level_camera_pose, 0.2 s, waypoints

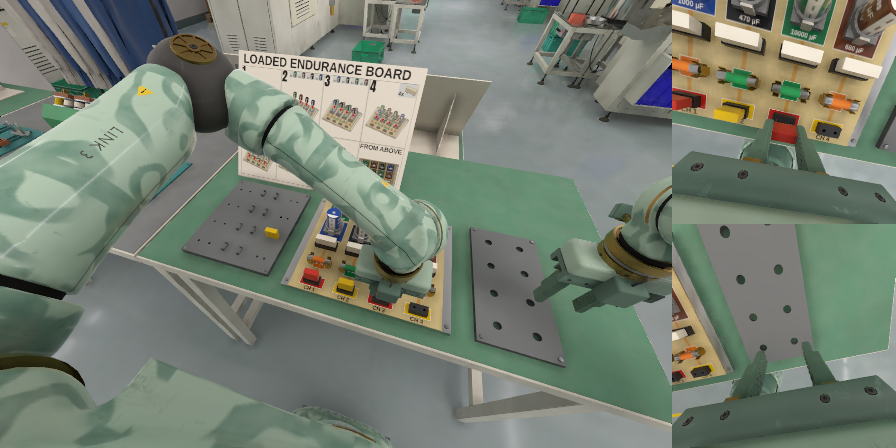R 374 393 170, 0 100 0, 95 0 -30, 49. L 92 443 206, 2 100 10, 95 1 -30, 30. Base. Head 17 50. Camera 496, 0 76 65, 100 0 0
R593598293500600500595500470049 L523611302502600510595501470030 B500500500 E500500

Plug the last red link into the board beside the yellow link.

L523612302502600510596501470000
